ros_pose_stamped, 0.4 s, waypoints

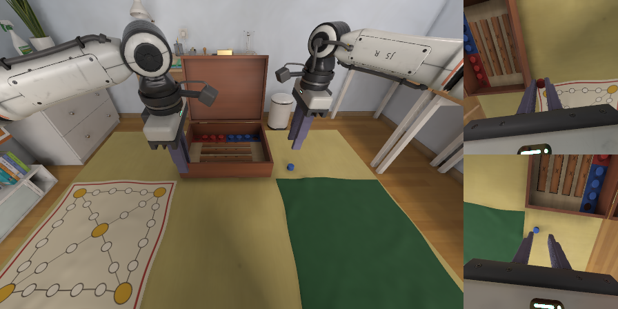R 575 -191 109, 1 3 -100, 100 0 1, 36. L 467 120 119, 11 0 -99, -99 -1 -11, 20. Base. Head 0 42. Camera 154 0 431, 74 0 -67, 0 -100 0
right_pose: {position: {x: 0.5754, y: -0.1910, z: 0.1088}, orientation: {x: -0.706, y: -0.708, z: -0.014, w: 0.004}}
right_gripper: {position: 0.0362}
left_pose: {position: {x: 0.4669, y: 0.1202, z: 0.1192}, orientation: {x: -0.710, y: 0.702, z: -0.038, w: 0.037}}
left_gripper: {position: 0.0202}
base: {forward: 0.0000, left: 0.0000, turn_left: 0.000}
head: {pan: -0.001, tilt: 0.731}

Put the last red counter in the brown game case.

right_pose: {position: {x: 0.5622, y: -0.1989, z: 0.0328}, orientation: {x: -0.704, y: -0.710, z: 0.000, w: 0.001}}
left_pose: {position: {x: 0.5571, y: 0.1246, z: 0.1198}, orientation: {x: -0.708, y: 0.699, z: -0.074, w: 0.074}}
left_gripper: {position: 0.0002}
base: {forward: -0.0002, left: 0.0000, turn_left: 0.000}
